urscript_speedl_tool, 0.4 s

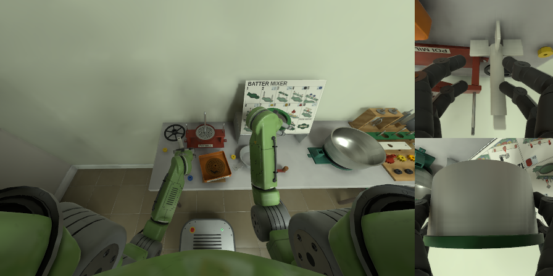R 303 485 429, 53 64 55, -72 0 69, 112, tips 19 -66 149, 18 62 148, -18 68 146, -18 -71 145. L -130 713 398, -9 75 66, -99 -1 -12, 43, tips 18 29 147, 18 -30 147, -18 -29 147, -18 29 146. Base. Head 0 55. Camera 813, 0 82 58, 100 0 0

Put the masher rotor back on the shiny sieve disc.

speedl(in_tool([0.000, 0.000, 0.000, 0.00, 0.00, 0.00]), a=5) # right
rq_move(59) # right
set_thumb([0.000, 0.000, 0.000]) # right
set_index([0.000, 0.000, 0.000]) # right
set_middle([0.000, 0.000, 0.000]) # right
set_ring([0.000, 0.000, 0.000]) # right
speedl(in_tool([0.027, 0.046, 0.013, -0.05, -0.03, -0.11]), a=5) # left
rq_move(168) # left
set_thumb([0.000, 0.000, 0.000]) # left
set_index([0.000, 0.000, 0.000]) # left
set_middle([0.000, 0.000, 0.000]) # left
set_ring([0.000, 0.000, 0.000]) # left
set_base([0.000, 0.000, 0.000])
set_head([0.00, 0.00])
